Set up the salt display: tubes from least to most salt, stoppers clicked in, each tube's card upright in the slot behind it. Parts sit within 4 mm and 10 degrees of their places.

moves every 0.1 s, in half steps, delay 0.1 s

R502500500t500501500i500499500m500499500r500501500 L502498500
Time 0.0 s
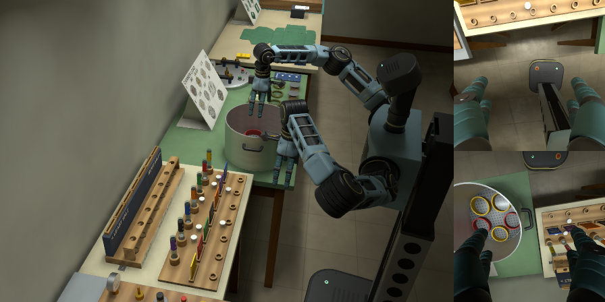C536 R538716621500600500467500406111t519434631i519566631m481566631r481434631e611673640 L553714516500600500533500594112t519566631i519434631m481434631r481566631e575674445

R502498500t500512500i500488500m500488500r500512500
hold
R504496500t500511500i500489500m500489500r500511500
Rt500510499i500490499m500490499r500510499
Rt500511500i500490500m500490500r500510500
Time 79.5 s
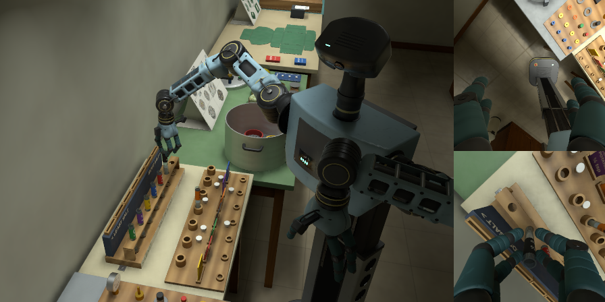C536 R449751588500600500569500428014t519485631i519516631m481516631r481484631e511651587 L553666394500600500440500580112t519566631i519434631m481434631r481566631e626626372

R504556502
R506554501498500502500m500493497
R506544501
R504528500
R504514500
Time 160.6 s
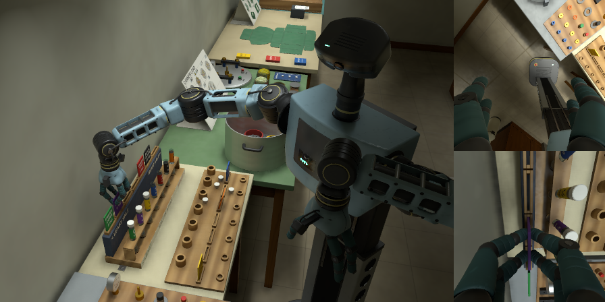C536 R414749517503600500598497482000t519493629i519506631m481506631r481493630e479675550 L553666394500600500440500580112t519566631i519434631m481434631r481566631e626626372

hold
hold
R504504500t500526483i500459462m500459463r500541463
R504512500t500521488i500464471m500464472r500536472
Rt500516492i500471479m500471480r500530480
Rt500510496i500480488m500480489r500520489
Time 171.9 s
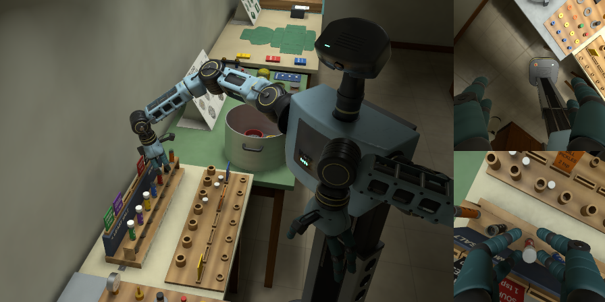C536 R445754568529595509531500405019t519482631i519518631m481518630r481482631e495663576 L553666394500600500440500580112t519566631i519434631m481434631r481566631e626626373

R504492500m500504500r500496499
R504474502r500497500
R508456503i500501500r500498501
R523452510498492502500
R540460520494482505500t500504501i500495500m500496501r500503501
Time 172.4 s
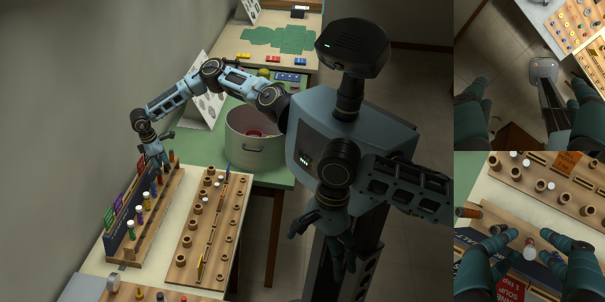C536 R446751568528595510531500405029t519477631i519523631m481522631r481478630e496661578 L553666394500600500440500580112t519566631i519434631m481434631r481566631e626626373

R564482533493468507500t500504500r500504500
R581500542491460507500t500505500i500495500m500496500r500505500e563448540
R590512547491456507500t500505500i500495500m500495500r500505500
R594518546489456507500t500501499i500498499m500497499r500502499
R594520546489456507500t500504499i500493498m500492498r500507498
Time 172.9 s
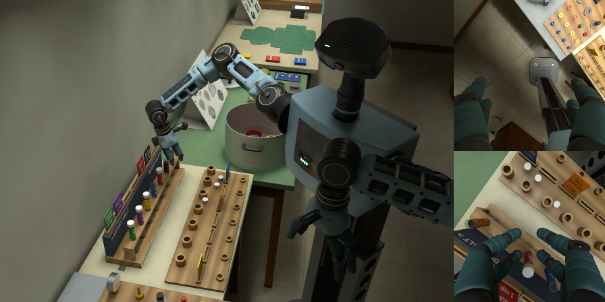C536 R460748576521597511553498415017t519483631i519517631m481517631r481483631e510648586 L554666394500600500440500580112t519566631i519434631m481434631r481566631e626626373

R594520548489456507500t500502499i500497499m500498499r500502499
R594518548489454507500t500505499i500493498m500494498r500507498
R594518550491454507500t500507498i500491497m500491497r500509497e562462513
R594518548491454509500t500499500i500500501m500500501r500500501
R594520548489456509500t500497502i500505502m500504502r500496502
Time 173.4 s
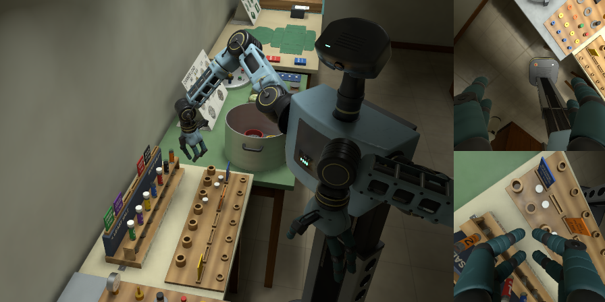C536 R479753586512599508578496438002t519489629i519508628m481509629r481491628e523639589 L553666394500600500440500580112t519566631i519434631m481434631r481566631e625626372

R594520548489456509500t500496502
R592520548491456507500e559484506
R588518547491454507500
R581520544491456507500
R573532538493462507500
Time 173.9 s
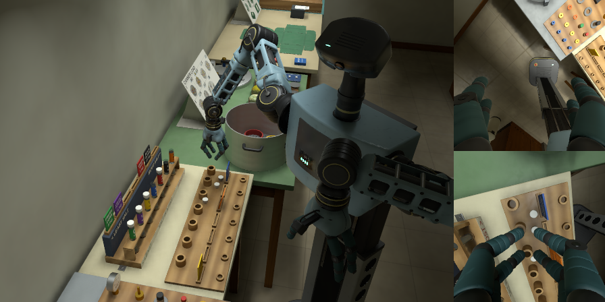C536 R497757595503600503594498467012t519485631i519514631m481514631r481486631e535636591 L554667394500600500440500580112t519566631i519434631m481434631r481566631e626626373

R562548532494470505500m500501500
R543558522496482502500
R524560514e489542511
R509542507500496500500e487532507
Re494520505
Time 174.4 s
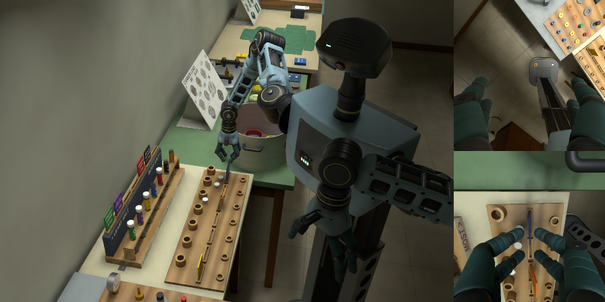C536 R507766601500600500598500483013t519485631i519514631m481515631r481485631e538642593 L554666394500600500440500580112t519566631i519434631m481434631r481566631e626626373

R502506500
hold
hold
hold
hold
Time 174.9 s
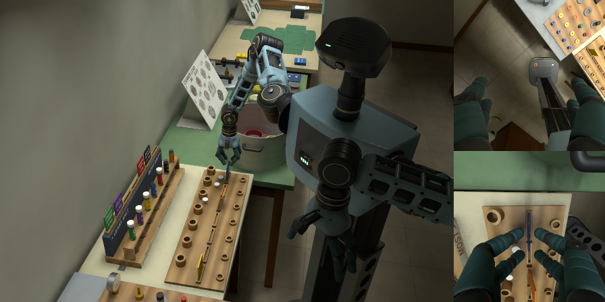C536 R508769601500600500599500484013t519485631i519514631m481515631r481485631e537644593 L554666394500600500440500580112t519566631i519434631m481434631r481566631e626626372

hold
R500500498
hold
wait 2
R500516500
R500532502
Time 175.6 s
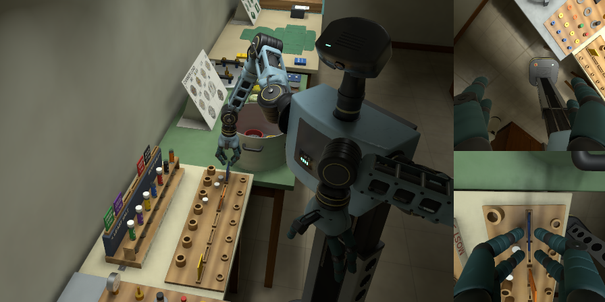C536 R507770601500600500599500484013t519485631i519514631m481515631r481485631e536645593 L554666394500600500440500580112t519566631i519434631m481434631r481566631e626626372

R500544500
R500546500
R500536500
R502524500t500505500i500496500m500495500r500504500
hold
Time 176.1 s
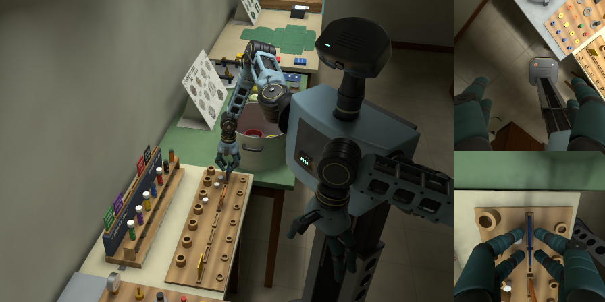C536 R507778601500600500599500484011t519486631i519514631m481514631r481486631e531651594 L553666394500600500440500580112t519566631i519434631m481434631r481566631e626626372

R502506500t500505500i500495500r500504500
R502502500t500505500i500495500m500495500r500504500
R502498500t500505500i500495500m500495500r500504500
R502478500t500501500i500495500m500495500r500504500
R498454498t500502499i500498499m500499499r500501499
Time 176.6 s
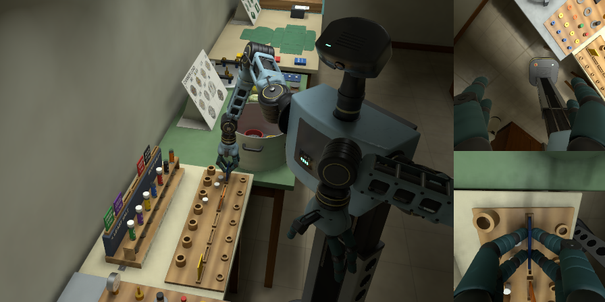C536 R507779601500600500599500484001t519492632i519509632m481509631r481491631e531652594 L554666394500600500440500580112t519566631i519434631m481434631r481566631e626626372

R476430484t500515492i500478487m500479488r500521488e524448495
R453414471t500528481i500462470m500463470r500538471e521442492
R425414454t500535472i500455454m500455455r500545456
R405422444t500533474i500455455m500456456r500544457
R393430437
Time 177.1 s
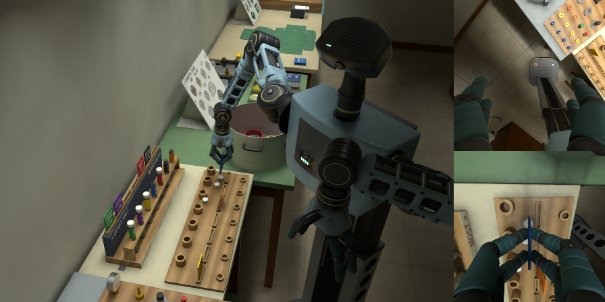C536 R499764596500600500599500483000t519494630i519507630m481506630r481493630e534642592 L554666394500600500440500580112t519566631i519434631m481434631r481566631e625626372

R388434434e473492493
R386434434e475502497
R386432434498502500500
R388432434
R390432433
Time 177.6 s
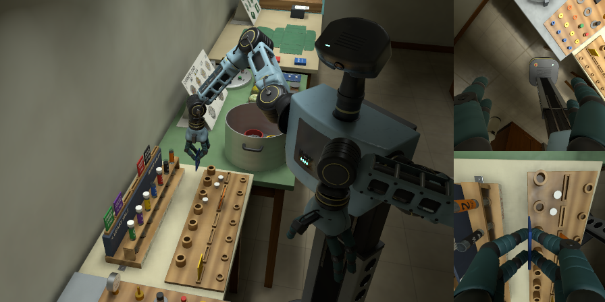C536 R475750583501600500599499483000t519494630i519507630m481506630r481493630e528640591 L553666394500600500440500580112t519566631i519434631m481434631r481566631e626626373

R390434433
R390434433
R390434435e440538486
R390432435
R390432435
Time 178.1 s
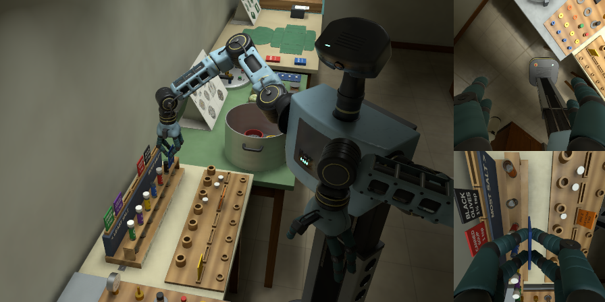C536 R451736569501600500599499483000t519494630i519507630m481506630r481493630e517645589 L553666394500600500440500580112t519566631i519434631m481434631r481566631e626626372

R390438435
R388456434500500500500
R390484433
R409534443
R435580459
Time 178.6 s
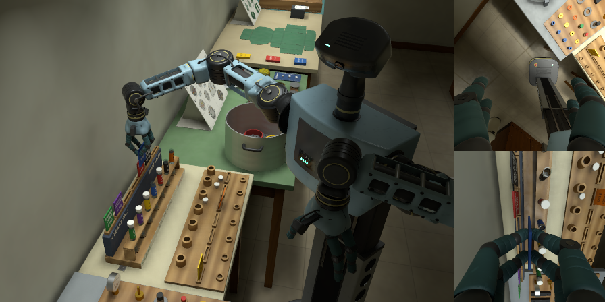C536 R425728555502600499598498483000t519494630i519507630m481506630r481493630e496659578 L553667394500600500440500580112t519566631i519434631m481434631r481566631e626626372

R465596478
R487586491
R498554500
Rt500532476
hold
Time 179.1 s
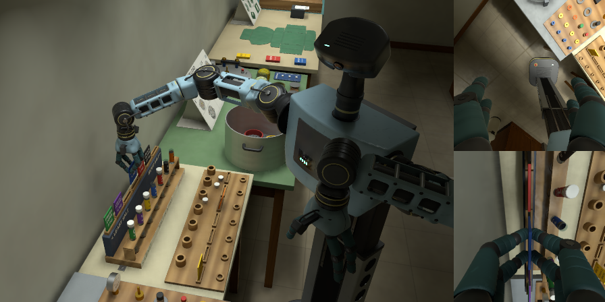C536 R420744552502600499598498483000t519494630i519507630m481506630r481493630e490666571 L553666394500600500440500580112t519566631i519434631m481434631r481566631e626626372

hold
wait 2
R504498500
R504502502
R506510501
R506516503500500498500
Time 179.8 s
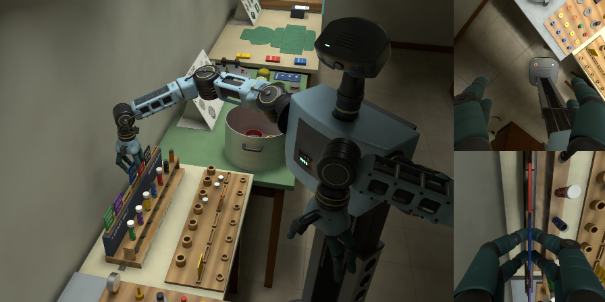C536 R420744552501600500599499483000t519494630i519507630m481506630r481493630e490666571 L553666394500600500440500580112t519566631i519434631m481434631r481566631e626626372

R506516501
R504512500
R502508500
R502508500
R504514500
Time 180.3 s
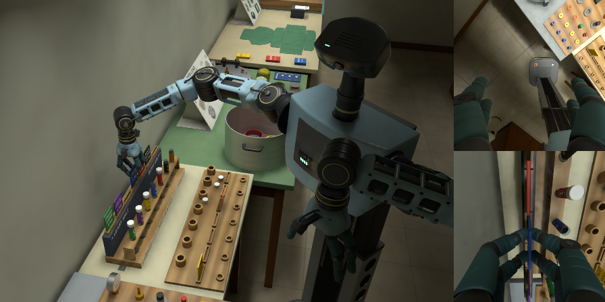C536 R420747552503600500598497483000t519494630i519507630m481506630r481493630e489667570 L553666394500600500440500580112t519566631i519434631m481434631r481566631e626626372

R504514500
hold
Ri500455454
hold
hold
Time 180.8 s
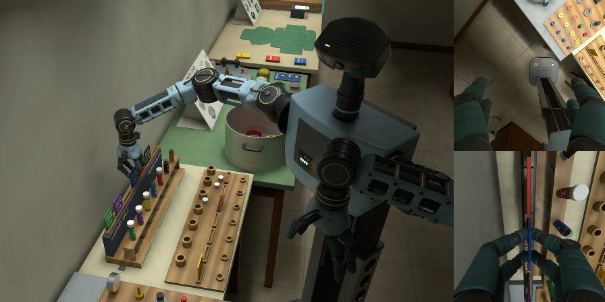C536 R420750552502600500598498483000t519494630i519507630m481506630r481493630e489668570 L553666394500600500440500580112t519566631i519434631m481434631r481566631e626626372

hold
hold
R504496500
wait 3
R504486500
R504474500
R504464498
R504462496
R504472496t499531477i500455453
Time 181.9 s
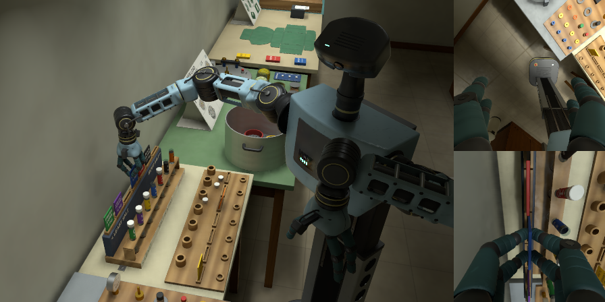C536 R421746552502600500599498483000t519494630i519507630m481506630r481493630e490666571 L553666394500600500440500580112t519566631i519434631m481434631r481566631e626626372

hold
hold
hold
hold
hold
R502508502
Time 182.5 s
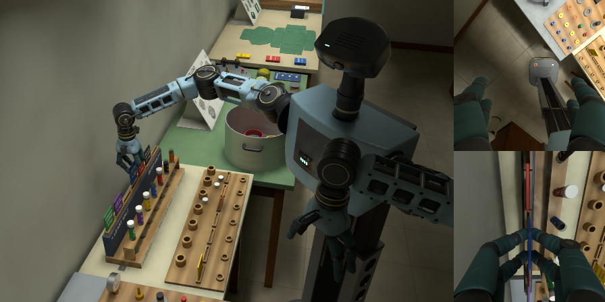C536 R421743552502600500598498483000t518494630i519507630m481506630r481493630e490665571 L553666394500600500440500580112t519566631i519434631m481434631r481566631e626626372

R502516504
R502520504
R502516502
R502512502
R502508500
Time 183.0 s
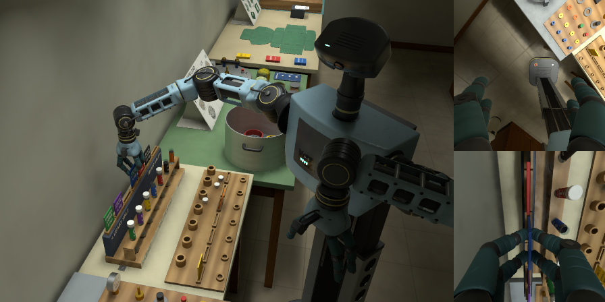C536 R420747552503600499598497483000t518494630i519507630m481506630r481493630e490667571 L553666394500600500440500580112t519566631i519434631m481434631r481566631e626626372

R504512500
R504514500
R504512500
R502506500
hold
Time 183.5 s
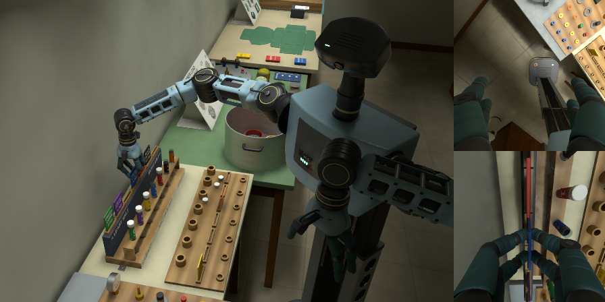C536 R420749552503600500598497483000t518494630i519507630m481506630r481493630e489668570 L553666394500600500440500580112t519566631i519434631m481434631r481566631e626626372

hold
hold
R504486500
R504474500
R502464498
R502462496
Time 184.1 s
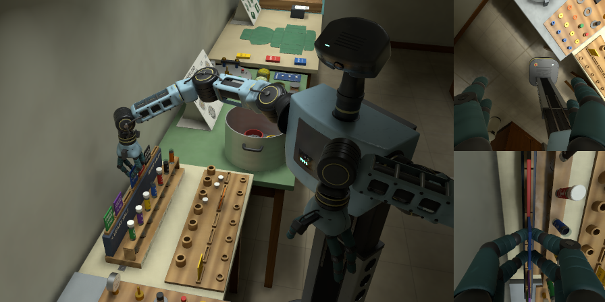C536 R420747552502600500599498483000t518494630i519507630m481506630r481493630e489667570 L553666394500600500440500580112t519566631i519434631m481434631r481566631e626626372

R502472496
hold
hold
hold
hold
R504508502
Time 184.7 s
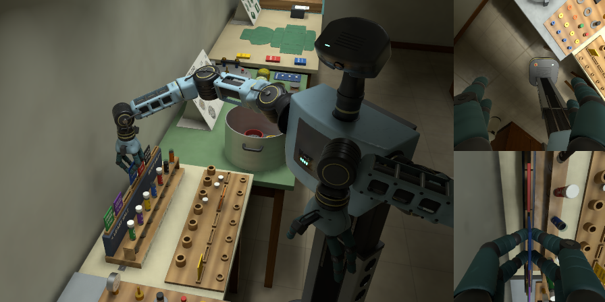C536 R420743552502600500598498483000t518494630i519507630m481506630r481493630e490666571 L553666394500600500440500580112t519566631i519434631m481434631r481566631e626626372

R504516504502500502500
R504520504
R504516502
R502510502
R502508500
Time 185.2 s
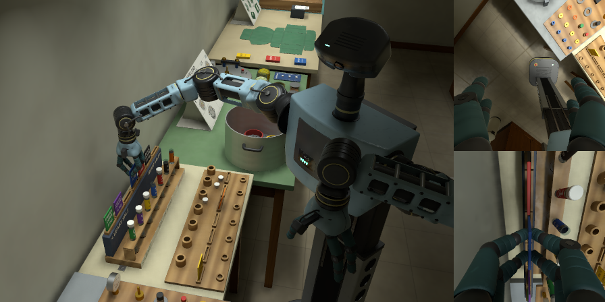C536 R420747552502600500598498483000t518494630i519507630m481506630r481493630e490667571 L553666394500600500440500580112t519566631i519434631m481434631r481566631e626626372

R504512500
R504516500t501531478
hold
hold
hold
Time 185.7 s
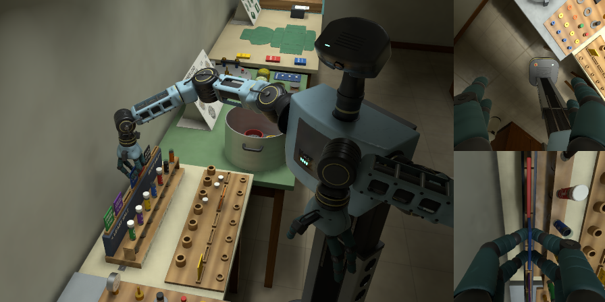C536 R420750552502600500598498483000t519494630i519507630m481506630r481493630e489668570 L553666394500600500440500580112t519566631i519434631m481434631r481566631e626626372

hold
R504506500t499529480i500457456m500458459r500542461
R502512500t499524485i500461465m500462468r500537469
R502512500t500519490i500466474m500468477r500531478
R502506500t500513494i500476484m500478486r500522487
Rt500505498i500491496m500492496r500508496
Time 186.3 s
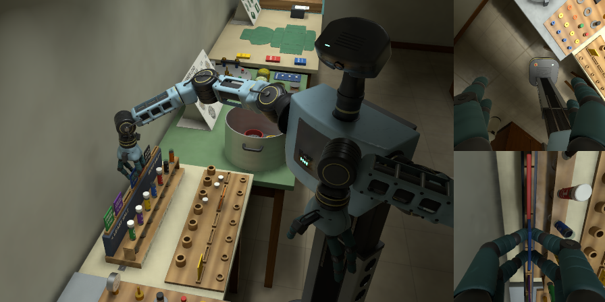C536 R420751552502600500599498483000t519493630i519507630m481506630r481493630e489669569 L553666394500600500440500580112t519566631i519434631m481434631r481566631e626626372

Rt500500499i500501500m500501500r500499500
Rt500497500i500503500m500503500r500497500
hold
hold
hold
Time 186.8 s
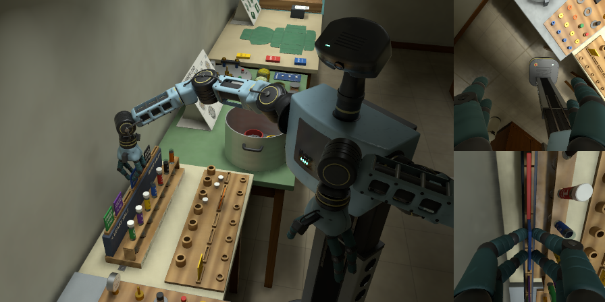C536 R420751552502600500599498483003t519491631i519510631m481510630r481490630e489669569 L553667394500600500440500580112t519566631i519434631m481434631r481566631e626626372

hold
Rt500499500i500501500m500501500r500499500
Rt500498500m500502500
Rt500493501i500507501m500507501r500493501
Rt500493501m500507501r500493501
R502496500t500494500
Ri500503500
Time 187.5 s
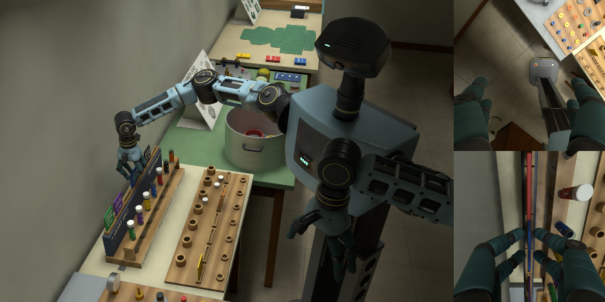C536 R420752552502600500598498483016t519484631i519516631m481516631r481484631e489669569 L553666394500600500440500580112t519566631i519434631m481434631r481566631e626626372

hold
Rm500501500r500499500
R504494500t500495500i500506500m500506500r500494500
R504476500
R506452501
R521428510r500498500
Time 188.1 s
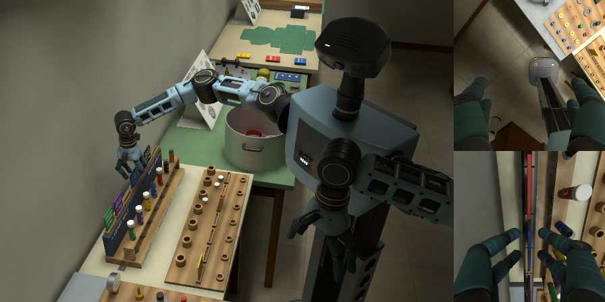C536 R420750552502600500598498483026t519478631i519521631m481521631r481479631e489668570 L553666394500600500440500580112t519566631i519434631m481434631r481566631e626626372

R538420518500502500500
R551442527502516496500
R562478532503530494500
R575512540507542491500
R590530549507546491500
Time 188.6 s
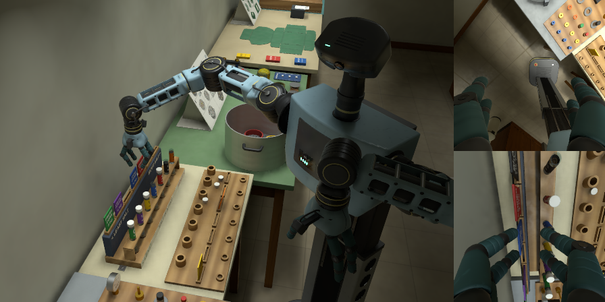C536 R427738556503600501597498476030t519477631i519523631m481523631r481477631e495660577 L554666394500600500440500580112t519566631i519434631m481434631r481566631e626626372

R600538554507546491500e546466535
R607540557507546491500
R609540557509546491500
R609540559509546491500
R607540557509546491500
